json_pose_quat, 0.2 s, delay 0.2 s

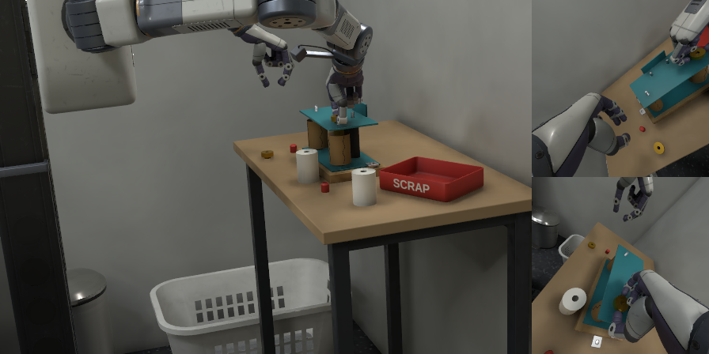R 550 -51 117, 0 0 -100, 17 99 0, 18, tips 17 24 107, 17 70 108, 6 43 74, -10 40 66, -21 39 60. L 470 185 181, 0 0 -100, -100 1 0, 21, tips 14 -29 124, 23 -65 125, 6 -65 125, -10 -40 66, -22 -39 60. Base. Camera -4 -1795 540, 21 94 -28, 97 -24 -8
{"right": {"position": [0.550, -0.051, 0.117], "rotation": [0.001, -0.086, -0.996, -0.002], "gripper": 0.018, "thumb": [0.017, 0.024, 0.107], "index": [0.017, 0.070, 0.108], "middle": [0.006, 0.043, 0.074], "ring": [-0.010, 0.040, 0.066], "little": [-0.021, 0.039, 0.060]}, "left": {"position": [0.470, 0.185, 0.181], "rotation": [0.001, -0.703, 0.711, -0.002], "gripper": 0.021, "thumb": [0.014, -0.029, 0.124], "index": [0.023, -0.065, 0.125], "middle": [0.006, -0.065, 0.125], "ring": [-0.010, -0.040, 0.066], "little": [-0.022, -0.039, 0.060]}, "base": [0.000, 0.000, 0.000]}

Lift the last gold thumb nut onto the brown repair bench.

{"right": {"position": [0.550, -0.052, 0.116], "rotation": [0.003, -0.086, -0.996, -0.004], "gripper": 0.013, "thumb": [0.018, 0.029, 0.106], "index": [0.018, 0.065, 0.108], "ring": [-0.010, 0.041, 0.065], "little": [-0.021, 0.040, 0.059]}, "left": {"position": [0.471, 0.185, 0.181], "gripper": 0.022, "thumb": [0.015, -0.029, 0.124], "index": [0.023, -0.066, 0.125], "middle": [0.006, -0.066, 0.125], "little": [-0.021, -0.039, 0.060]}}
